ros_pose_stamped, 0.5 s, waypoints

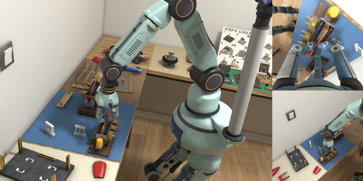R 419 42 113, 0 -2 -100, 93 -38 1, 4, tips 0 -13 147, 7 5 145, -7 5 145. Base. Camera 589 962 851, -25 -81 -52, -97 21 14
pose: {position: {x: 0.4195, y: 0.0416, z: 0.1134}, orientation: {x: 0.830, y: 0.557, z: -0.008, w: 0.009}}
gripper: {position: 0.0042}
thumb: {thumb_x: 0.0000, thumb_y: -0.0134, thumb_z: 0.1469}
index: {index_x: 0.0065, index_y: 0.0053, index_z: 0.1455}
middle: {middle_x: -0.0066, middle_y: 0.0054, middle_z: 0.1454}
base: {forward: 0.0000, left: 0.0000, turn_left: 0.000}

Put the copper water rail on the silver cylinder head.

pose: {position: {x: 0.4195, y: 0.0416, z: 0.1110}, orientation: {x: 0.830, y: 0.557, z: -0.008, w: 0.009}}
gripper: {position: 0.0000}
thumb: {thumb_x: 0.0000, thumb_y: -0.0099, thumb_z: 0.1454}
index: {index_x: 0.0043, index_y: 0.0033, index_z: 0.1438}
middle: {middle_x: -0.0044, middle_y: 0.0034, middle_z: 0.1437}
base: {forward: -0.0006, left: 0.0001, turn_left: 0.000}
